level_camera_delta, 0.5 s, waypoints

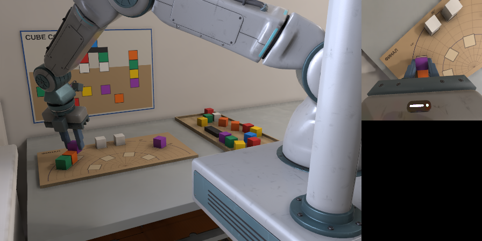R -313 331 869, 5 95 30, 98 0 -17, 29. Base. Camera 382, 0 29 96, 100 1 0

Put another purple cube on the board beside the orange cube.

R501521500500500500471 B500500500
